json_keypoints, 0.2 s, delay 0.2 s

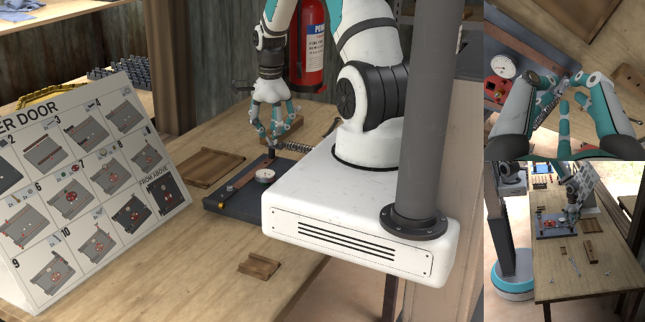R 461 -359 117, 0 0 -100, -36 -93 0, 38, tips 0 -27 146, 26 -8 147, 16 21 147, -16 22 147, -26 -9 147. Base. Camera -206 846 704, 48 -76 -44, -85 -52 -3
{"arm": {"points": [461.5, -359.5, 236.8, 471.7, -332.6, 116.8, 451.0, -386.3, 116.8], "thumb": [0.0, -26.9, 146.1], "index": [25.6, -8.4, 146.6], "middle": [15.6, 21.3, 146.6], "ring": [-15.8, 21.8, 146.6], "little": [-25.6, -8.5, 146.5]}, "base": [0.0, 0.0, 0.000]}

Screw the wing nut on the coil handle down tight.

{"arm": {"points": [461.3, -359.3, 231.0, 467.0, -337.3, 110.9, 455.7, -381.8, 111.0], "thumb": [0.0, -19.9, 146.9], "index": [19.0, -5.8, 146.7], "middle": [11.8, 16.0, 146.8], "ring": [-12.1, 16.8, 146.7], "little": [-19.7, -6.8, 146.6]}}
